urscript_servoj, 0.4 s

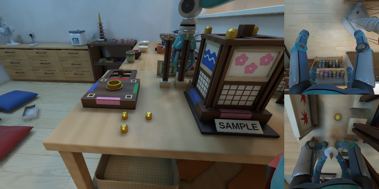R joints 59 88 -72 92 96 -71 -78, 434 -522 59, 0 0 -100, -6 100 0, 27, tips 0 -20 122, 20 0 122, 0 20 123, -20 0 123. L joints 113 99 -82 118 -60 102 -46, 337 381 332, 0 0 -100, 0 -100 0, 126, tips 0 73 123, 73 0 123, 0 -73 123, -73 0 123. Torso joints 392. Base. Head -41 30. Camera 146 -59 229, 66 -57 -50, -65 -76 0
servoj([1.0320, 1.5420, -1.2586, 1.5975, 1.6805, -1.2385, -1.3564]) # right
rq_move(201) # right
set_thumb([0.000, -0.020, 0.122]) # right
set_index([0.020, 0.000, 0.122]) # right
set_middle([0.000, 0.020, 0.123]) # right
set_ring([-0.020, 0.000, 0.123]) # right
servoj([1.9726, 1.7345, -1.4351, 2.0532, -1.0469, 1.7780, -0.8039]) # left
rq_move(0) # left
set_thumb([0.000, 0.073, 0.123]) # left
set_index([0.073, 0.000, 0.123]) # left
set_middle([0.000, -0.073, 0.123]) # left
set_ring([-0.073, 0.000, 0.123]) # left
set_torso([0.392])
set_base([0.000, 0.000, 0.0000])
set_head([-0.7109, 0.5221])

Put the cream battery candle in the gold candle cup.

servoj([1.1691, 1.6113, -1.2148, 1.6164, 1.7494, -1.4144, -1.3652]) # right
rq_move(231) # right
set_thumb([0.000, -0.009, 0.118]) # right
set_index([0.004, 0.000, 0.115]) # right
set_middle([0.000, 0.002, 0.115]) # right
set_ring([-0.003, 0.000, 0.115]) # right
servoj([1.9715, 1.7347, -1.4358, 2.0537, -1.0478, 1.7765, -0.8045]) # left
set_base([0.000, 0.000, 0.0002])
